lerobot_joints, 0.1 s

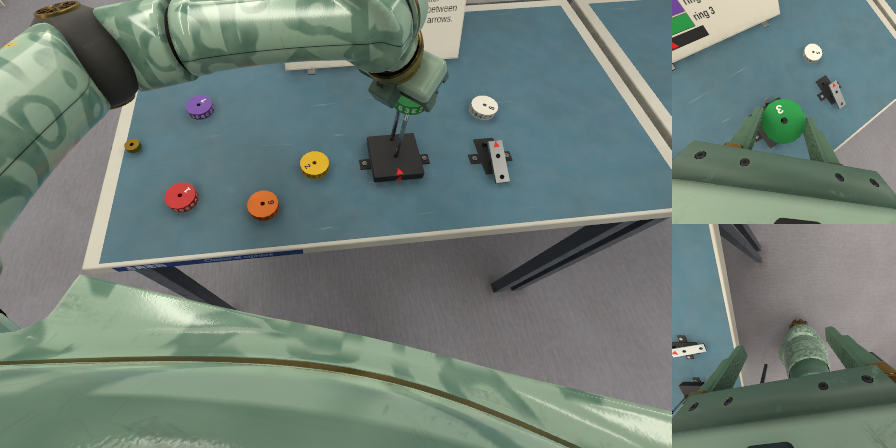R joints 129 92 -125 124 -127 108 -124, 340 -423 187, 0 0 -100, -84 -54 0, 110. L joints 79 19 -80 101 74 -91 81, 537 -14 182, 50 -26 -82, -45 -89 1, 56. Torso joints 348. Base. Head 12 64. Camera 122 13 543, 42 9 -90, 22 -98 0
{"right_j1.pos": 129.5, "right_j2.pos": 91.6, "right_j3.pos": -125.2, "right_j4.pos": 124.3, "right_j5.pos": -126.5, "right_j6.pos": 107.9, "right_j7.pos": -124.2, "right_grip.pos": 100, "left_j1.pos": 79.4, "left_j2.pos": 19.3, "left_j3.pos": -79.7, "left_j4.pos": 101.4, "left_j5.pos": 74.3, "left_j6.pos": -90.7, "left_j7.pos": 81.4, "left_grip.pos": 51, "t1.pos": 348.3, "forward.pos": 0.0, "left.pos": 0.0, "turn_left.pos": 0.0, "pan.pos": 12.5, "tilt.pos": 64.2}

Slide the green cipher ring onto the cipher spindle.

{"right_j1.pos": 129.5, "right_j2.pos": 91.6, "right_j3.pos": -125.1, "right_j4.pos": 124.3, "right_j5.pos": -126.6, "right_j6.pos": 108.0, "right_j7.pos": -124.2, "right_grip.pos": 100, "left_j1.pos": 77.7, "left_j2.pos": 19.1, "left_j3.pos": -80.2, "left_j4.pos": 100.5, "left_j5.pos": 71.9, "left_j6.pos": -89.0, "left_j7.pos": 80.6, "left_grip.pos": 42, "t1.pos": 348.2, "forward.pos": 0.2, "left.pos": 0.1, "turn_left.pos": 0.0, "pan.pos": 12.5, "tilt.pos": 64.2}
